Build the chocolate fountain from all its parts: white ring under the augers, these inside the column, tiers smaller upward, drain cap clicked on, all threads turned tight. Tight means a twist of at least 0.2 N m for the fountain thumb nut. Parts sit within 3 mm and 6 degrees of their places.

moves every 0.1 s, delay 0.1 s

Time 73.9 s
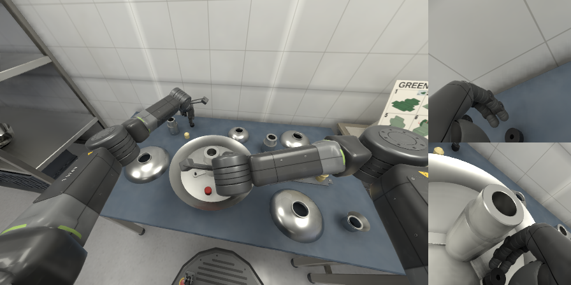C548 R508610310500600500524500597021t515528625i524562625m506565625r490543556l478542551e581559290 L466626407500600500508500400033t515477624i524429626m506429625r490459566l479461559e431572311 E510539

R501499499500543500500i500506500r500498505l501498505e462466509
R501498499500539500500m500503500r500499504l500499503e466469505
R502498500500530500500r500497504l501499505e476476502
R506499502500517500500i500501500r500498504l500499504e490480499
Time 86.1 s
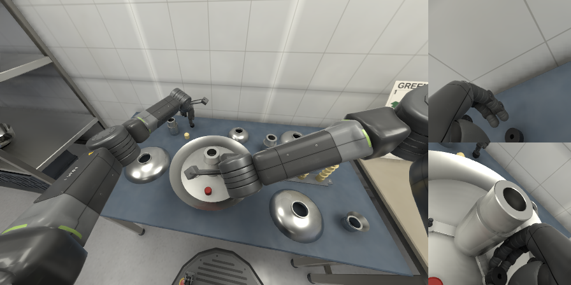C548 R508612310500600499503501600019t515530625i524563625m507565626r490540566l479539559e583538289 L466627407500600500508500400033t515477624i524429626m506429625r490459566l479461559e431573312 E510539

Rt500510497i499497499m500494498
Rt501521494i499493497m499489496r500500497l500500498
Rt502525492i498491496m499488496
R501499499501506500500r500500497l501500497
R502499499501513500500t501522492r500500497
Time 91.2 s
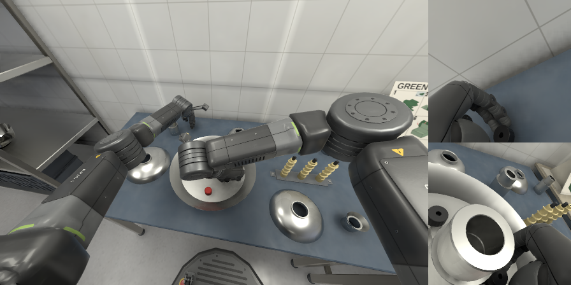C548 R508612311500600501584499554025t515528625i524565625m506569626r490543557l478541552e562544295 L466635407500600500508500400020t515473625i524439626m506438625r490459566l479461559e435576311 E510539

Ri500502500 Lr500500497
Rr500501503l500500503 Lm500502499l501500497
Rr500500502l500500502 Li499506498m500503499r500500497
R501491499m501500499r500500502e500490499 L501492496i499507498r500500497l501499498
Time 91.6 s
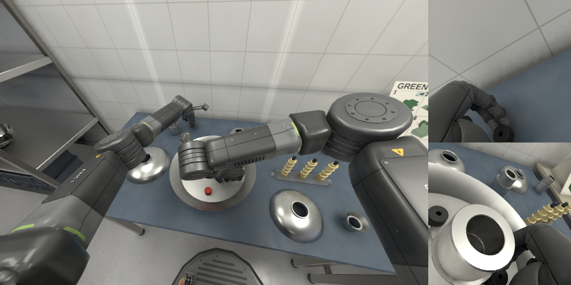C548 R508612311500600501584499554035t514522624i524571625m506572626r490541563l478540557e562544295 L466635407500600500508500400017t515470624i524439626m506437625r490459563l479461557e435576311 E510539

R502478499500499500500t501501500r500499502e498469495 L502480492l500500498
R507471500500496500500l501500501e505456491 L503470481500501500500r500500497l500500498
R517473502500491500500r500499501e518462489 L506466467500503500500
R530481505500486500500e537476488 L507469454500504501500t501490498m500504498r500499497l500499498
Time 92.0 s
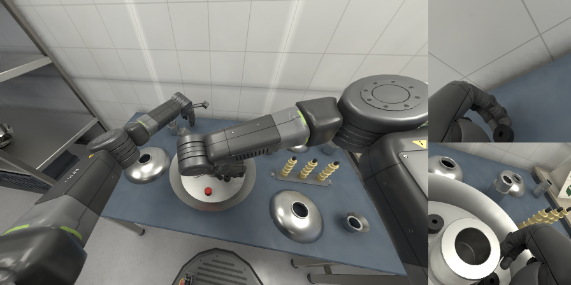C548 R509606311500600501583499556034t515522625i524571625m507571625r490541565l478539559e562534293 L467629404500600500507500400017t515470624i525440626m506437625r490460560l479460555e429574310 E510539

R547487511500478500500 L510467446500504500500t501489497i498507498l500499498
R561490514500471500500 L511465441499505500500t501487497m500505498
R569491514500467500500 L511463438499505500500r499499499l500499499e466489487
R570490514500466500500 L511463438499505500500r499499499l500499499e473487489
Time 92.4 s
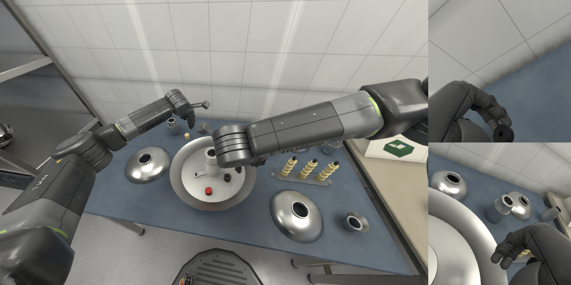C548 R526600315500600500564500577034t515522625i524571625m507571625r490540566l479539559e584527285 L470616384500600501502501400017t514470624i524440626m506437625r490459557l479459552e412573305 E510539

R570490515500466500500 L511465438499505500500i498508497e478487491
R569491515500466500500 L511470436499505500500e483489492
R565493514501468499500 L512480433499506500500
R556495512501473499500 L512490431499506500500
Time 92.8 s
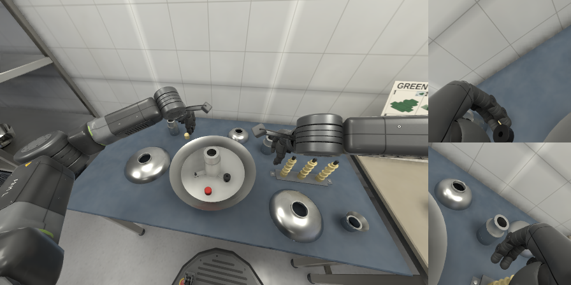C548 R553597321499600499522501597034t515522625i524571625m507571625r490540566l479539559e617530261 L473602360500600501495501400017t514470624i524440626m507437625r490458557l478458551e401567301 E510539

R538503508501481500500 L512498430498506500500
R523509505500488500500 L511500431498505500500
R509508502 L510500436499505500500e502501501
L509503445499505500500
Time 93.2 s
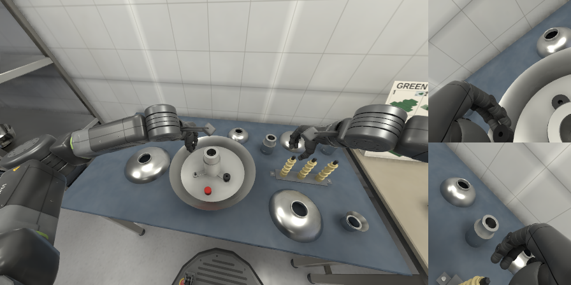C548 R570598325499600500493500600034t515522625i524571625m507571625r490540566l479539559e628536246 L478600333500600501487501401017t514470624i524440626m507437625r490458556l478458551e397568299 E510539

L507508460
L504512476
L502508489499501500500
hold
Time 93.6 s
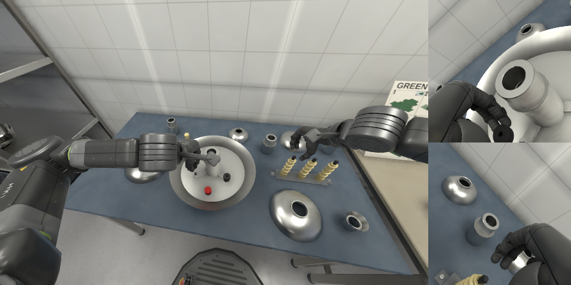C548 R571598325500600500492500600034t515522625i524571625m507571625r490540566l479539559e628537245 L480603316500600501483501401017t514470624i524440626m507437625r490458556l478458551e399570300 E510539

L500500499
hold
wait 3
R499499499 L499500500
hold
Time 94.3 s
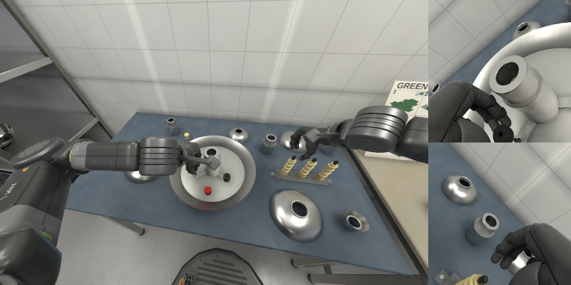C548 R571598325500600500492500600034t515522625i524571625m507571625r490540566l479539559e628537245 L481604315500600500482500402017t514470624i524440626m507437625r490458556l478458551e399571299 E510539

hold
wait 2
L500502499
L500504499
L500505499
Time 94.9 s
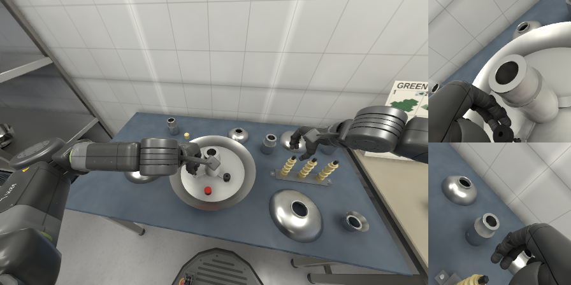C548 R571598325500600500492500600034t515522625i524571625m507571625r490540566l479539559e628537245 L481605316500600500482500402017t514470624i524440626m507437625r490458556l478458551e398571299 E510539

L500504499t503488497i499507498m499505498r500499499
L500504499
L500504499
L499504499
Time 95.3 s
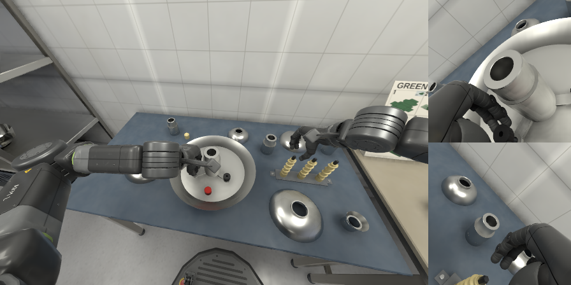C548 R571598325500600500492500600034t515522625i524571625m507571625r490540566l479539559e628537245 L481607315500600500482500402017t515470625i524440626m506438625r490457556l478458551e398572299 E510539

L499504499
L499505499
L500505499
L500505499
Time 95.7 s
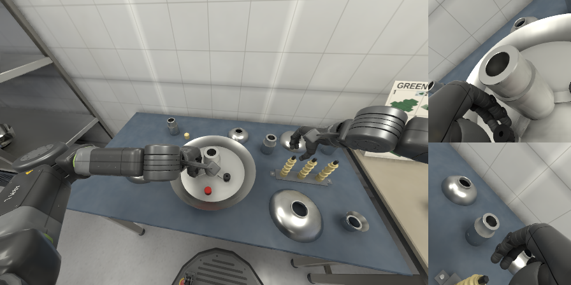C548 R571598325500600500492500600034t515522625i524571625m507571625r490540566l479539559e628537245 L481609315500600500482500402016t515470625i525439626m506438625r490457556l478458551e398573298 E510539

L500504499t500488497
L499504499
L499504499
Lt501491498i499505499m501503499
